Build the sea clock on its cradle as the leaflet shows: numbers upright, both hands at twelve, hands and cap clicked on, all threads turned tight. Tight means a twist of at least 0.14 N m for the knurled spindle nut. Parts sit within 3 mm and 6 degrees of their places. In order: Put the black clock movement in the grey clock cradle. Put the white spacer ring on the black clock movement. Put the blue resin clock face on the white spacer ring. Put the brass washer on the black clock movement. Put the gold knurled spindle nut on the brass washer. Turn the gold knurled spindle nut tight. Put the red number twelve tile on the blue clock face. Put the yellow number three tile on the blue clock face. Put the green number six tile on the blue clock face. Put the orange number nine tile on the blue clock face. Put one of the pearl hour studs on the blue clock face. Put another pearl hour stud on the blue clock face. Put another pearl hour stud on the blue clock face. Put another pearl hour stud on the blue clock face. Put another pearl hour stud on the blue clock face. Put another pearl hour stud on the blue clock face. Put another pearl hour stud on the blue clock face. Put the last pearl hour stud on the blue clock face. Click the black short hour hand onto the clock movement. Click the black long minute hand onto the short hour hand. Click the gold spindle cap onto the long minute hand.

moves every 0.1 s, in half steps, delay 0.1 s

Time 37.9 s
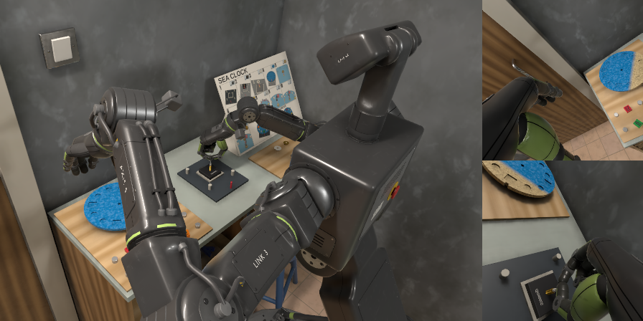C538 R491700500501600500400501505000t517539606i519551608m506543569r490541561l479540555e586677509 L445623381500600500577500436096t515512623i521394624m504394625r487393622l472396602e493601300

R504498501
hold
Ri500498499
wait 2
R520498511t500500499i500501500
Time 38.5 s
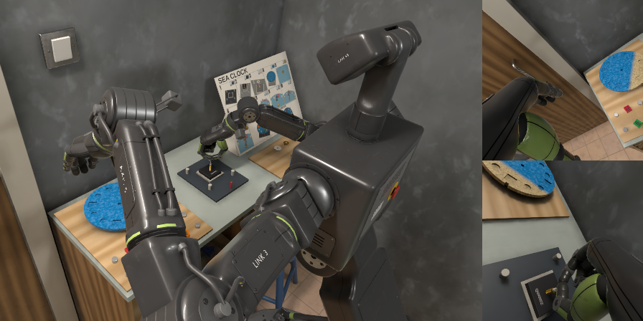C538 R492700500501600500400501505000t517539606i519551608m506543569r490541561l479540555e586677509 L445623381500600500577500436096t515512623i521394624m504394625r487393622l472396602e493601300

R538500526t500493502i499510501m500500502r500500502l500500501
R558504540500500503500t500484501i498518500m500501504r500499504l500498503
R570504550t500483501i498518500r500499505l500499504
R578504556t499489500i498514500m500500502r500499503l500499503
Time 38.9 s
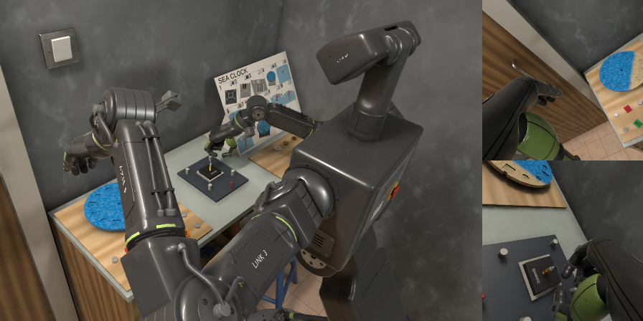C538 R500701506500600500400500505010t517529607i518564608m506544571r490541564l479539557e594676511 L445623381500600500577500436096t515512623i521394624m504394625r487393622l472396602e493601300

R581506559499500502500t499494500i499507500m500500502
R581506559t500498499e591476505
R581506559500500503500t500499499
R581506559
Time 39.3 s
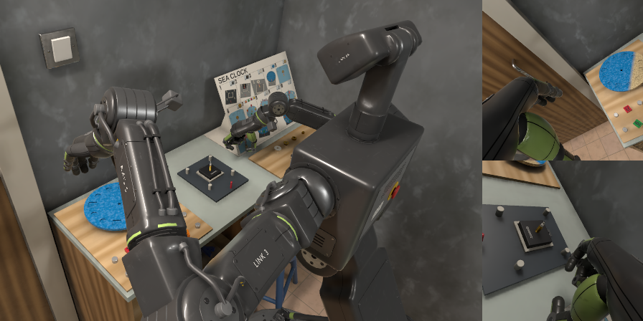C538 R518702519498600500400498505023t517521607i517574608m506544574r490540566l478539559e614671513 L446623381500600500577500436096t515512623i521394624m504394625r487393622l472396602e493601300

R584506558
R584506558499500502500
R581506559
R581506559500500503500
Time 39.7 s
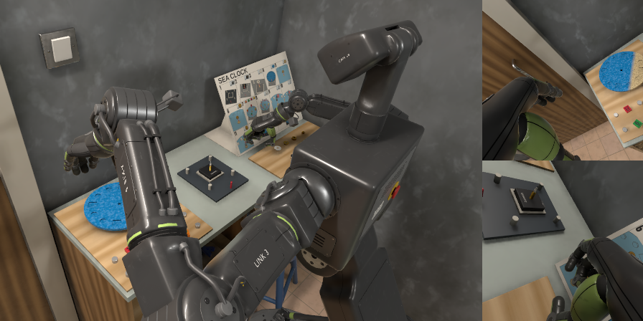C538 R536704532497600500400497505023t517521606i517574608m506544574r490540566l478539559e632661513 L446623381500600501577501436096t515512623i521394624m504394625r487393622l472396602e493601300

R578508556
R567516550
R555526540
R534536525
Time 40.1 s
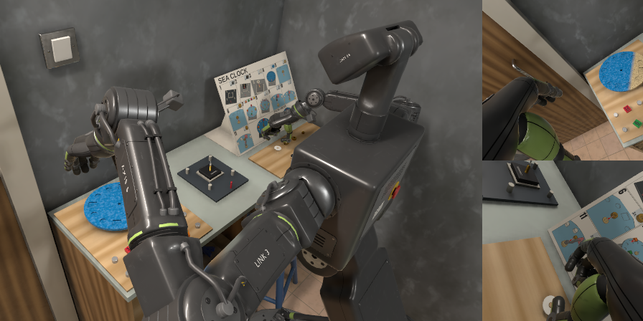C538 R551707543495600500400495504023t517521606i517574608m506544574r490540566l478539559e643650512 L446623381500600501577501436096t515512623i521394624m504394625r487393622l472396602e493601300

R515538510
R504524501
hold
hold
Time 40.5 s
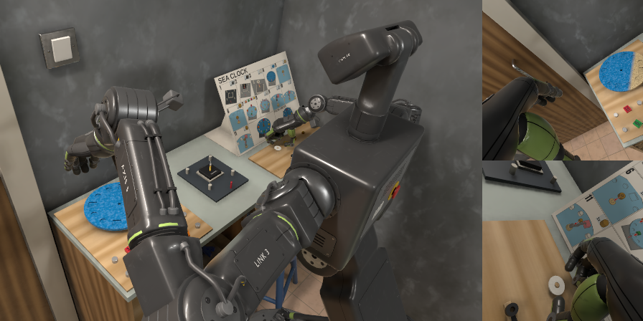C538 R555713546495600500400495504023t517521606i517574608m506544574r490540566l478539559e644652510 L446623381500600500577501436096t515512623i521394624m504394625r487393622l472396602e493601300

hold
hold
hold
R498498499
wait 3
R497506500
R494514501
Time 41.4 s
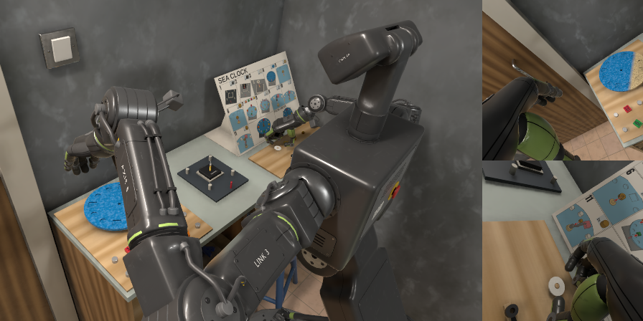C538 R554713545496600500400496504023t517521606i517574608m506544574r490540566l478539559e644652510 L446623381500600500577501436096t515512623i521394624m504394625r487393622l472396602e493601300

R496516502
R499516502
hold
hold
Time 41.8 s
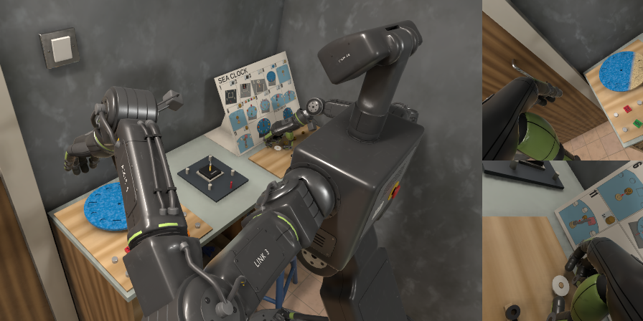C538 R554717546496600500400496504023t517521606i517574608m506544574r490540566l478539559e643655510 L446623381500600500577501436096t515512623i521394624m504394625r487393622l472396602e493601300

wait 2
Rt501505500i501495500
hold
Ri500495500
Rt500502500i500495500
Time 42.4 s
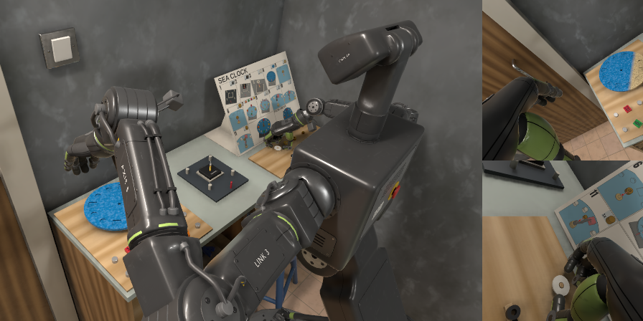C538 R554717546496600500400496504018t517524606i517570608m506544574r490540566l478539559e643655510 L446623381500600500577501436096t515512623i521394624m504394625r487393622l472396602e493601300

Ri501495500
Rt500501500i501495500
Rt500503500i500495500
Rt500504500i500495500
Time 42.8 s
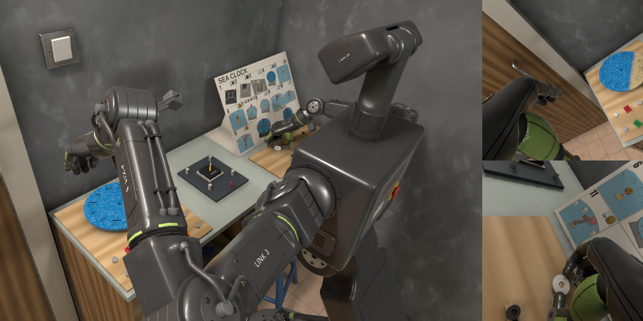C538 R554717546496600500400496504013t517526606i518564608m506544574r490540566l478539559e643655510 L446623381500600500577501436096t515512623i521394624m504394625r487393622l472396602e493601300

Rt500501500i500498499
Rt500503498i501496497m500500497r500500498l501501498
Rr500500497
R500492500t500505498i501494498m500500497r500500497l501500497
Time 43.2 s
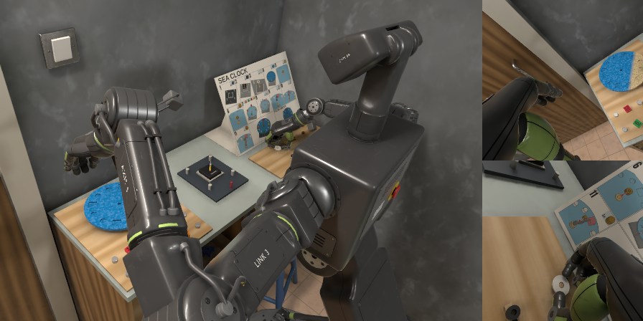C538 R554716546496600500400496504012t517527607i518564608m506544573r490540565l479539559e643655510 L446623381500600500577501436096t515512623i521394624m504394625r487393622l472396602e493601300

R498484499m500500497r500500497l500500498
R498472499
R498462499m500500497r500500497l500500498
R494450495
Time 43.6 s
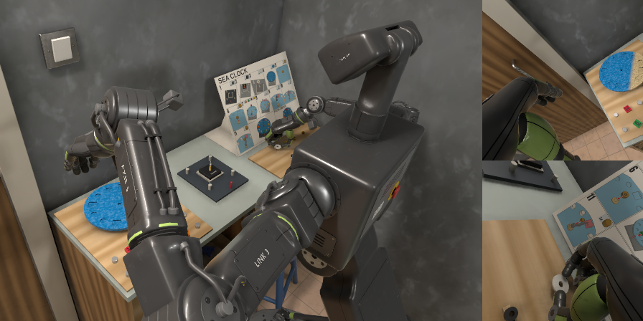C538 R553713546495600500400496504011t517528607i518563609m506544569r490540562l479540556e643653510 L446623381500600500577501436096t515512623i521394624m504394625r487393622l472396602e493601300

R485442487500500497500t500503499i501494497m500500497r500501497l500501498
R459452471
R436470455
R422484444m500500499r499501499l500501498
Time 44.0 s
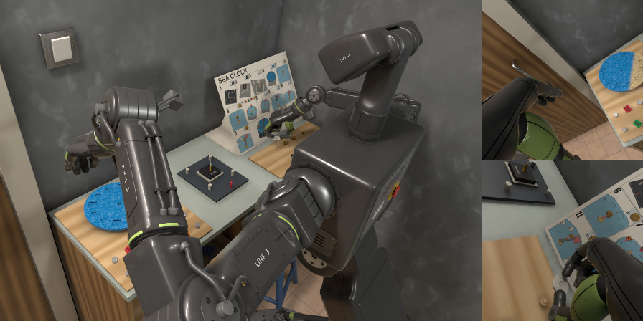C538 R549703543497600500400497504010t517528607i517564609m506544566r490541559l479540554e642649513 L446623381500600500577501436096t515512623i521394624m504394625r487393622l472396602e493601300

R418490443
R416492442501500498500
R417492440
R417490440500500500500
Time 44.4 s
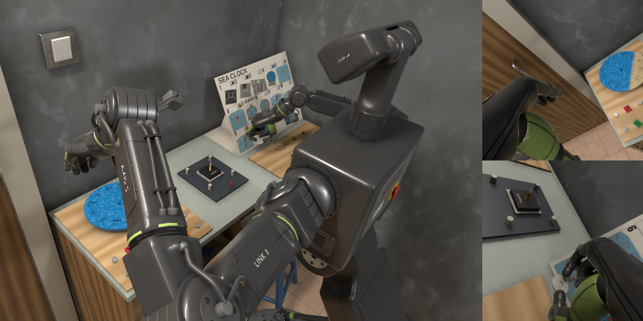C538 R532701530498600500400498505010t517528607i517563609m506544565r490541558l478541552e629661515 L446623381500600500577500436096t515512623i521394624m504394625r487393622l472396602e493601300

R419492441498500499500
R419492441
R419492441
R419492441501500498500
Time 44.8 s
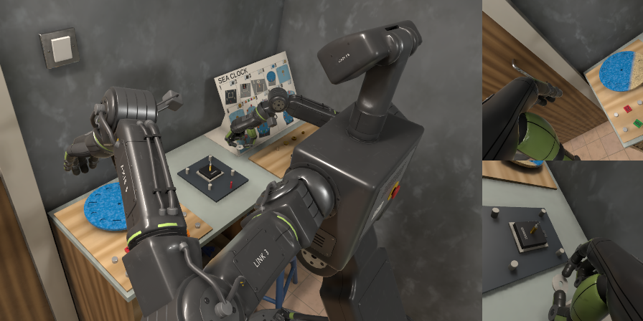C538 R513699518499600500400499505010t517528607i517564609m506544565r490541558l478541552e611670515 L446623381500600500577500436096t515512623i521394624m504394625r487393622l472396602e493601300

R423494442
R431498449
R445506457
R466516475
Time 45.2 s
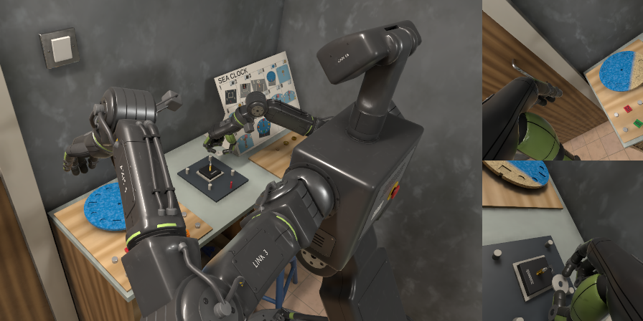C538 R496699506500600500400500505010t517528607i517564609m506544565r490541558l478541552e591675512 L445623381500600500577500436096t515512623i521394624m504394625r487393622l472396602e493601300

R485522487
R498516496
hold
hold
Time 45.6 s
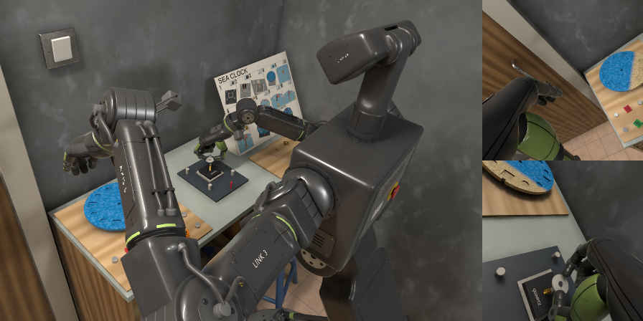C538 R491702502500600500400500505010t517528607i517564609m506544565r490541558l478541552e587677509 L445623381500600500577500436096t515512623i521394624m504394625r487393622l472396602e493601300

hold
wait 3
R504498501
hold
hold
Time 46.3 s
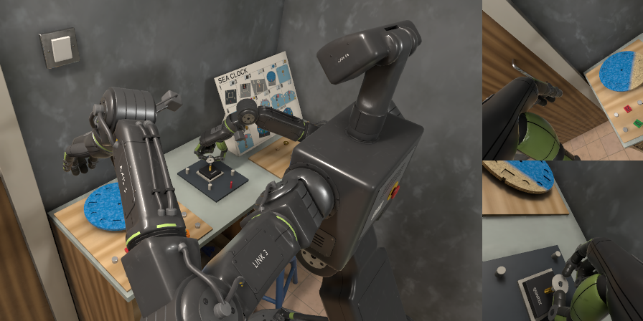C538 R491703502500600500400500505011t517528607i517564609m506544565r490541558l478541552e587677509 L445623381500600500577500436096t515512623i521394624m504394625r487393622l472396602e493601300

hold
R504500501502500507500
R506502502507500514500
R506506502507500514500
R504510501507500511500
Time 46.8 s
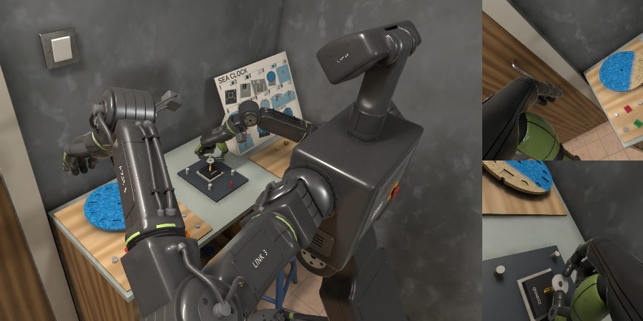C538 R491703502495600503400495505011t517528607i517564609m506544565r490541558l478541552e590678508 L445623381500600500577500436096t515512623i521394624m504394625r487393622l472396602e493601300

R504518501505500507500
R503526500
R502528501
R503528500
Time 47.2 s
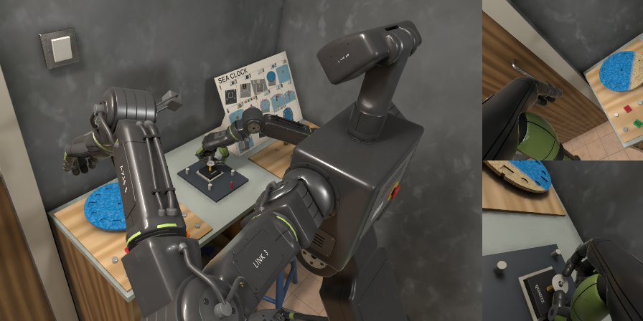C538 R491707502490599506401490504011t517528607i517564609m506544565r490541558l478541552e593680507 L446623381500600500577500436096t515512623i521394624m504394625r487393622l472396602e493601300

R503524500
R503520500
R503512500
hold
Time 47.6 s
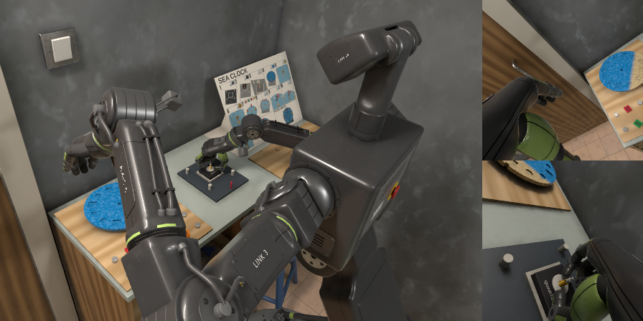C538 R491712502490599506401490504011t517528607i517564609m506544565r490541558l478541552e594682505 L445623381500600500577500436096t515512623i521394624m504394625r487393622l472396602e493601300

hold
Lm500501500
Li498500500m500515500r500508501l500501501
Li496500500m500547485r500538496l502520507
Li495500500m501555465r502563471l505552498
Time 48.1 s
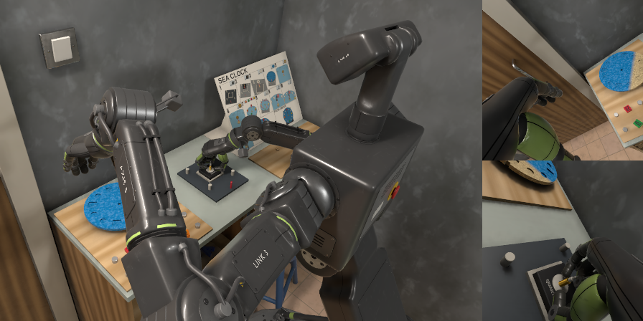C538 R491713502490599506401490504010t517528607i517564609m506544565r490541558l478541552e594682505 L446623381500600500577500436096t515512623i521394624m504398625r487395622l472396602e493601300

Lm502541453r502553450l507562471
Li498500500m502517465r502526452l505541452
Lr501504473
Lm501501495l500500483
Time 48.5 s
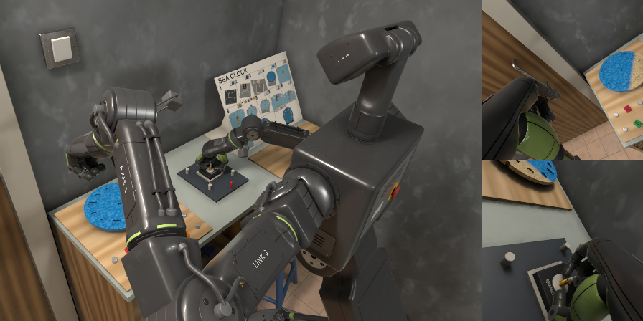C538 R491713502490599506401490504010t517528607i517564609m506544565r490541558l478541552e594682505 L446623381500600500577500436072t515512623i516396624m506455580r489460576l479462578e493601300

hold
Rt500501499i501497498 Lt500495501i500504501m500500499r500500499l501499498
R502498501t499500500i500499500
Rt500498500i500502500 Lt500495501i500505501
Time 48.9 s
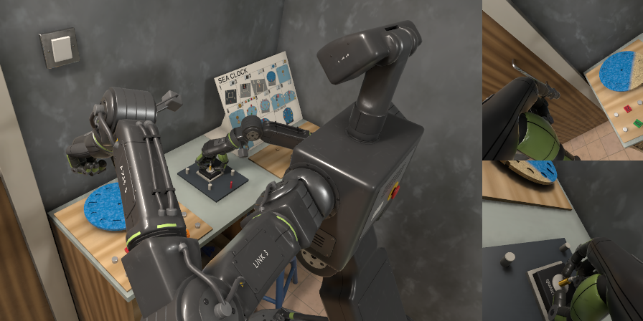C538 R491713502490599506401490504010t517528607i518564609m506544565r490541558l478541552e594682505 L446623381500600500577500436070t515511623i515396624m507456575r490460567l479461561e493601300

Rt499495502i499504500
Rt499489501i498512499m500500502r500500502l500500501
Rt498483508i497520509m500499505r500498503l501498503
Rt498471515i498527516m500500506r500499506l501498504
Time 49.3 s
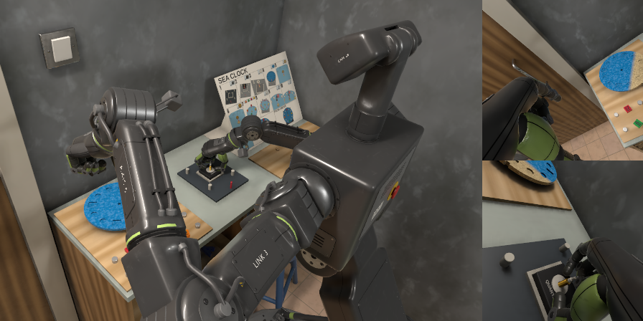C538 R491713502490599506401490504017t517524607i517569609m506544565r490541558l478541552e594682505 L445623381500600500577500436063t515506624i516401625m506456574r490460566l479461560e493601300

Rt496462512i499520515m500500506l500499502
Rt494464507m500500504r500500504l500500502 L503496503
Rt499465500i501504501m500500503l500500502
Rr500500502
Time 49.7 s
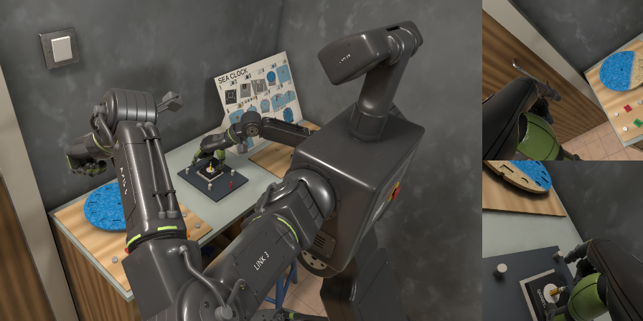C538 R489708502488599506401488504044t515511625i514597626m506544573r490540564l478540556e592681506 L446623380500600501577501437063t515506624i516401625m506456574r490460566l479461560e493601300

Rt503480495l500500502
R503492503t501503502 L497506510
R504468498t500509503l501500502 L490526515
R498446496499500502500t500510504 L483548527
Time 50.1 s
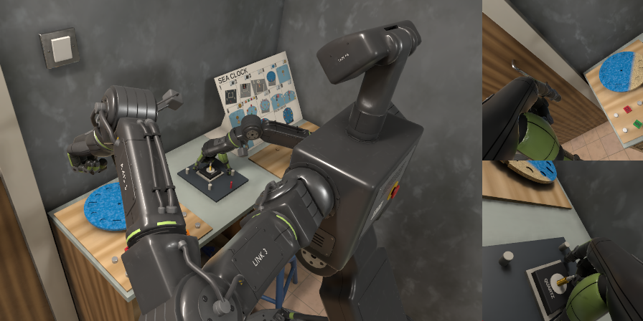C538 R492713503491599506401491504073t516483621i515599626m506544574r490540566l478539558e594681505 L445624382500600500577500436063t515506624i516401625m506456574r490460566l479461560e492601300

R491434495496502502500t500506502 L474564541503500500500
R472440490489506501500 L468576551508496496500
R447458480479510501500 L467580556515492491500
R429478473472514503500 L467582553520490488500
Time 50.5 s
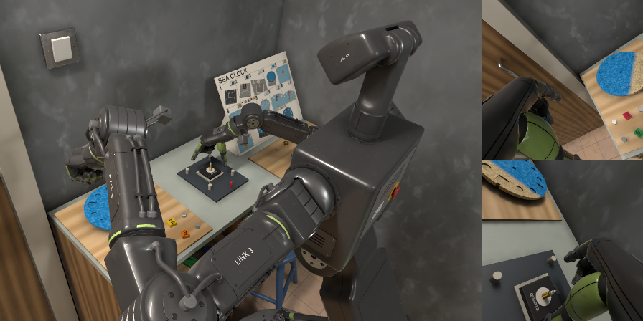C538 R488701501490599502401490507064t516493625i515599626m506544574r490540566l479539559e589679507 L440637390502600503578501437063t515506624i516401625m506456574r490460566l479461560e484607304

R423490468469516503500 L465584552523490488500
R421496467469516503500 L467582553522490489500
R420498465471516504500 L467582553520490488500
R421500467471516504500e434490470 L466582555523488488500
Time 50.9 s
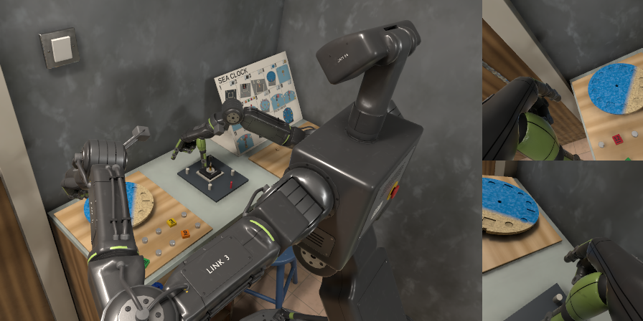C538 R471698494488597481402491520063t516493625i515599626m506544574r490540566l479539559e573679501 L432656402511598518582502443063t515506624i516401625m506456574r490460566l479461560e474625310

R420500468469516503500e438480478 L467582553522488489500
R422502469469516503500e439480471 L467582553520490488500
R421502467471516504500 L467584553520490488500
R426508468472514506500 L465584552522488489500
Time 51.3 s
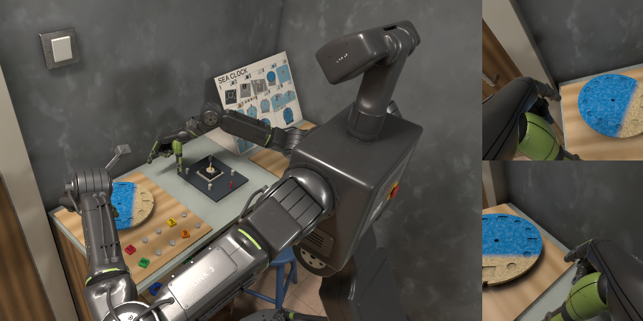C538 R453699486483590461406496533063t516494625i515599626m506544574r490540566l479539559e558676495 L424675415518592534587501450063t515506624i516401625m506456574r490460566l479461560e470646318

R434518470476512504500 L465584552523488488500
R454530478486508501500e462480477 L469582547519490490500
R478536489496504502500e481484498 L477580538514492493500
R494532501e495492503 L484568526
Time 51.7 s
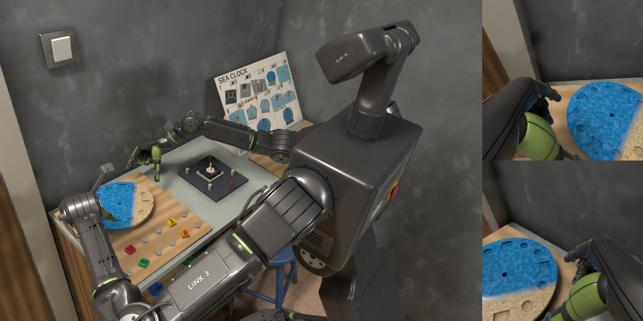C538 R438703479478582447409501541063t516494625i515599626m506544574r490540566l479539559e547672487 L417694426524584549590499457063t515506624i516401625m506456574r490460566l479461560e471662329

L493554512503498500500
L499534504
L503516500
hold
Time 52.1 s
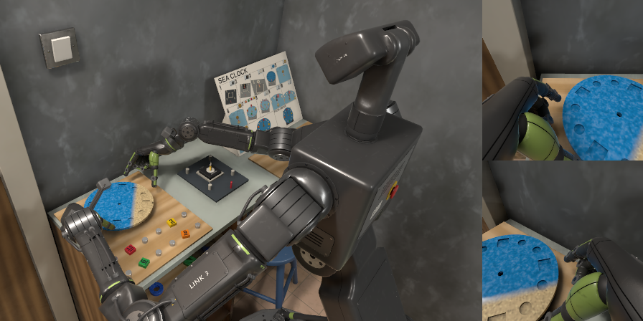C538 R437707479476582448409500541063t516494625i515599626m506544574r490540566l479539559e547671488 L415706430525582552591499458063t515506624i516401625m506456574r490460566l479461560e473668334

hold
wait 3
L503494500
L503492500
hold
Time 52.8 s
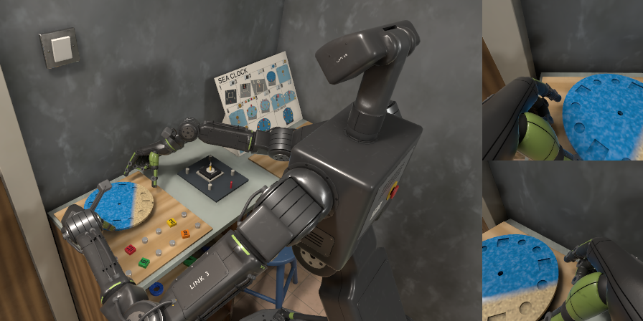C538 R437707479476582448409500542063t516494625i515599626m506544574r490540566l479539559e547671488 L415707430524582552591499459063t515506624i516401625m506456574r490460566l479461560e473669334

hold
L504498501
R503500500
R503508497499502502500 L501510498
R502520494e500500497 L498520496500500503500
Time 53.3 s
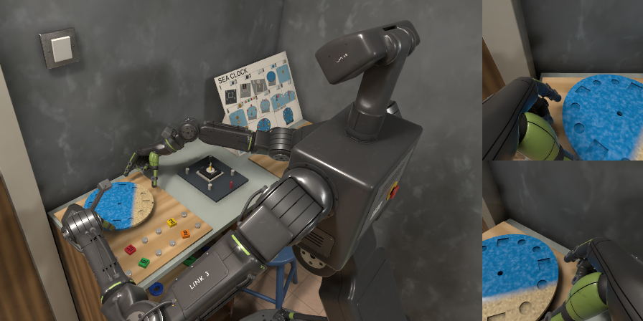C538 R437707479476582448409500542063t516494625i515599626m506544574r490540566l479539559e547671488 L415707430524582552591499459063t515506624i516401625m506456574r490460566l479461560e473669334

R504524495e497496500 L500524497
R503520500500500500500e496494502 L501522498
R504520501 L503520500
R504518501 L503520500
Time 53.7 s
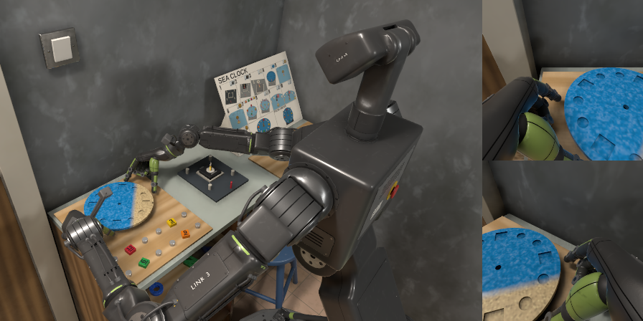C538 R437712478476582447409500542063t516494625i515599626m506544574r490540566l479539559e547671488 L414712429524582552591500458063t515506624i516401625m506456574r490460566l479461560e474670335

R503510500 L503512500
hold
Rt499503501i500496501
Rt499510502i500490502m500500498r500500498l500500498
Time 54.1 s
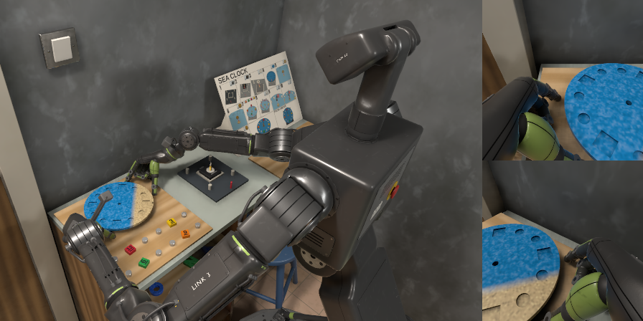C538 R437715478476582447409500542063t516493625i515599626m506544574r490540566l479539559e547671487 L414715429524582552591500458063t516506624i516401625m506456574r490460566l479461560e474671335

R503500500t499516503i500483503m500500497r500500497 Lt498500500
R503504500t499515502i500485502m500500497l501500497 L503502500
R503508500m500500497r500500497e496496502 L503504500
R506510499t499510500i500490500m500500497r500500497l501501498e497496503
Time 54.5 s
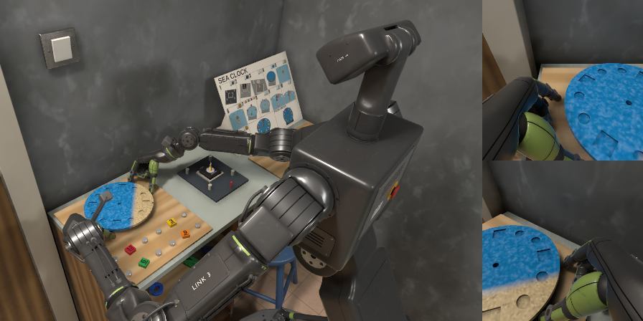C538 R437714478475581447409500542045t517505627i516586628m506544571r490540563l479539557e547671487 L414715429524582552591500459063t516506624i516401625m506456574r490460566l479461560e474671335

R506512499t498507500i500494500m500500497l500500498 L503504503t497500500
Rt498503500i500498500m500500497r500500497l500500498
Rt497497499i499504499m500500497l500500498
R504510498t497493499i499508499m500500497r500501497l500501498 Lt496499500i499499500
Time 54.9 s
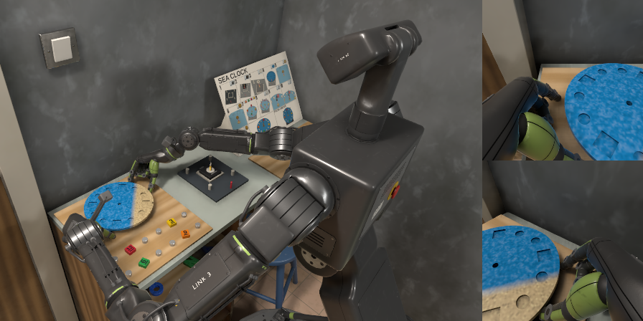C538 R437714478475581447409499542041t518508627i516584628m506544568r490540560l479540555e547670488 L414715429524582552591500459063t516507625i516401625m506456574r490460566l479461560e474671336

R504498495498500496500t497491499i499510499m500501498 L503496503498500499500
R502486494498500493500t497491499i499510499m500501500r500502500 L504486508498500496500
R499482494t498491498i498511498m500500506r500500504l500499503 L504484511
R498486490i499507498 L507488511t501500500i500501500
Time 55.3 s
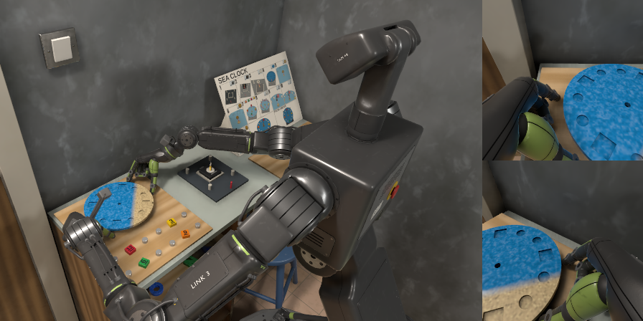C538 R437713477478581447409503542055t516499626i516594627m506545565r490541558l478541553e546670488 L414713430526582551591498459063t513506624i515400625m506456574r490460566l479461560e474671336

R502494488m500500506l500499503 L508494509t502500500
R502496488m500500505r500500502e494492501 L508496509
R499498489i500504499r500500504l501499504e492490504 L507496511t502500500
R498494490t501506501i501498500m500499501r500500503l501500503e492490501 L507494511
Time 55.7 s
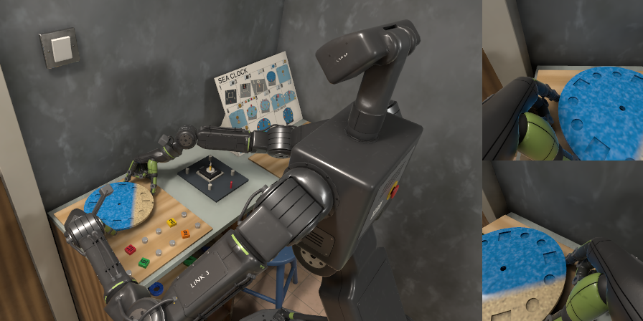C538 R436712476478582447409503542062t514494624i514598626m506544573r490541563l478539556e546669488 L415713432525582551591498459063t512507624i515400625m506456574r490460566l479461560e473671337

R499480492t501508502i501496501m500500497r500500499l501500500e495490503 L508480509t504499500
R501462493t502509502i501494502 L506462508t505498501
R502450494i502493502m500500497r500500497l500500497 L506450505t506498501i502501501
R505444494t504507501m500500497r500500497 L508444506i503501501
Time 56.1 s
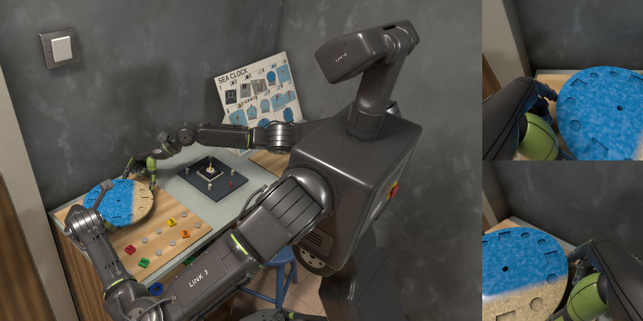C538 R436708475478582447410503543060t511497625i513600625m507544571r490540563l479539557e545667490 L415709433525582551591498459065t512508624i513399625m506456574r490460566l479461560e473670337

R518440500499506502500m500500497l500501498 L513442516500506500500t507497501i503502501
R535442505499512502500r500501498 L518442528500514500500t508497501
R558458514499518502500 L532456547503522500500i503502501
R576474524497524500500r500501500 L544472560503526500500t508496501
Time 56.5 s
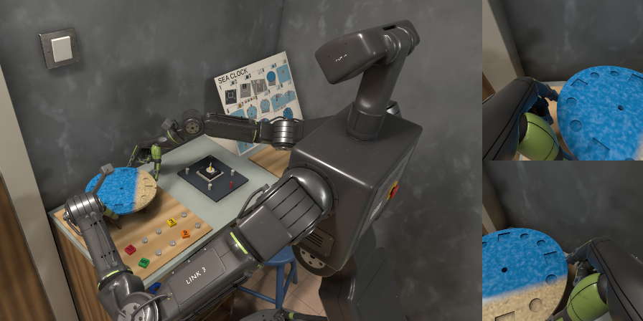C538 R440697477474582449413502549059t511496624i513597626m507544568r490541560l479540555e550667496 L417698436528583549588498453065t513508624i514399625m506456574r490460566l479461560e470667338

R588488528497526500500 L554486567501528498500i502503501
R590492529499526502500m500500499 L557490570500528500500t508496501i502503501
R590496529499526502500r500500499l500500499 L560494572502528501500t508496502i502503501
R588496528499526502500m500500499 L560494572503528500500t508495502i502503501
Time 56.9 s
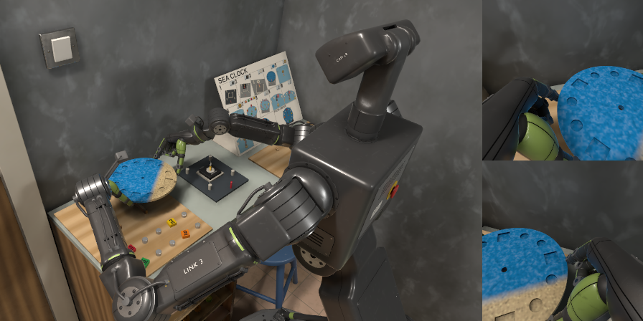C538 R459695485464582456425502566059t511496624i513597626m507544568r490542560l479540555e566674503 L428696449538583542577497436065t514508624i515399625m506456574r490460566l479461560e467669347

R587496527497526500500m500500499 L560496572501528498500
R585496526497526500500 L560496575501528498500t506496501i501503501
R585496526499526502500m500500499r499501499l500501499 L562496576501530498500t502494501i500506501m500500499r500500499l500500499
R585496526500528500500 L566494577503530500500t501490502i500510502m500500497r500500497l500500497
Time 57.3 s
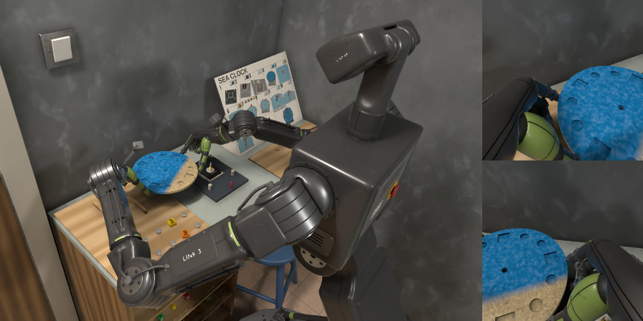C538 R477695492455582463440503580059t511496624i513597626m507544567r490541559l478540554e584680505 L439696463546582533562497421065t514508624i515400625m506456574r490460566l479461560e466671359

R582496526500528500500 L567494576502528501500t501488502i500511502
R581496528499526502500 L567494576500528500500t502491502i501508502m500500497r500500497l501500497
R579498526499526502500m500500499 L567494576501528498500t504495502i502505502m500500497r500500497l501500498
R578498525500528500500 L569496577503528500500t504497501i502502501m500500497l500500498
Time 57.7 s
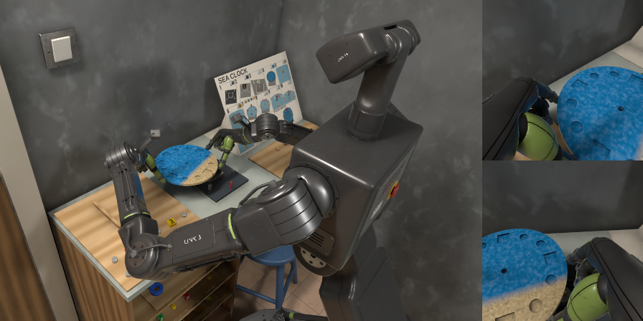C538 R495695499448582474458503591059t510496624i514597626m507544566r490542559l478541553e599682505 L453696479552582523543497410061t511505624i513402626m506456571r490460563l479461557e466671375

R574496527500524500500 L568496571502526501500t504496501i502504501m500500497r500499497l500500498
R568496527499520502500e563484505 L568496566500520500500t504491502i502509502l500499498
R551506523 L554506547501512498500t504483503i502516503m500500498
R530516517500504500500 L540516527i502517502m500500497r500499498l500499498
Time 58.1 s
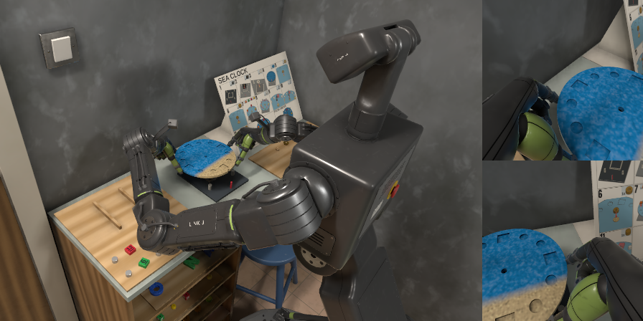C538 R511695506445581483474503596059t510496624i514597626m507544565r490542559l478541553e614681504 L465696493555582514528497404061t510505624i513403626m506456567r490459560l479460554e469669391

R512512507 L524514512t504486503i502513502r500499498
Lt506486502i503513501m500500497r500499498l500499498
Lt505489502i502509501m500499498r500499498
Lt505491501i502507501
